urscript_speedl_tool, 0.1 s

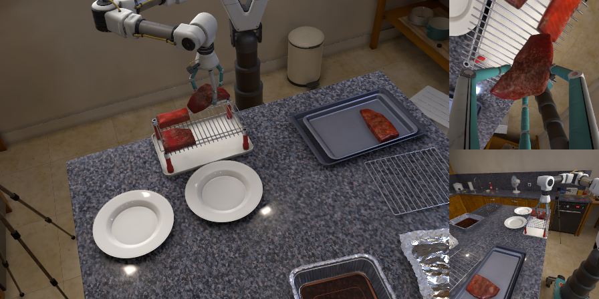R -128 1086 1294, 0 100 0, -32 0 95, 58, tips 0 -37 200, 29 17 199, -30 20 200. Base. Camera 1258, -5 73 68, 100 7 0

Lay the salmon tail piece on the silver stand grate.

speedl(in_tool([-0.004, 0.006, 0.069, 0.00, 0.00, 0.00]), a=5)
rq_move(193)
set_thumb([0.000, 0.000, 0.000])
set_index([0.000, 0.000, 0.000])
set_middle([0.000, 0.000, 0.000])
set_base([0.000, 0.000, 0.00])
